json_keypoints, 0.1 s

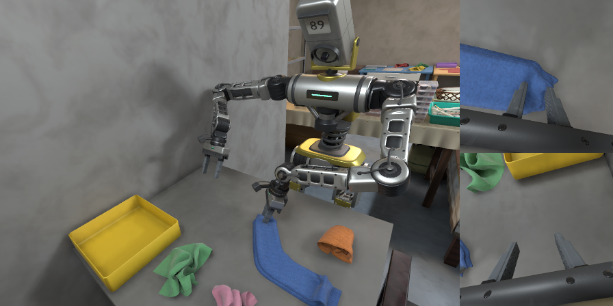R 435 -311 136, 50 4 -86, 7 -100 0, 60. L 407 -51 18, 23 -26 -94, -78 -62 -2, 30. Base. Camera 943 330 637, -63 -63 -45, -68 73 -8
{"right": {"points": [375.4, -315.5, 239.4, 432.6, -271.5, 135.6, 438.3, -351.0, 135.6]}, "left": {"points": [379.0, -20.1, 130.7, 387.1, -66.4, 17.5, 425.9, -35.6, 18.5]}, "base": [0.0, 0.0, 0.000]}

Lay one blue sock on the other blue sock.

{"right": {"points": [375.7, -315.2, 239.3, 432.9, -271.1, 135.6, 438.6, -350.6, 135.5]}, "left": {"points": [381.1, -18.4, 129.2, 390.7, -63.7, 16.1, 426.9, -34.5, 17.0]}}
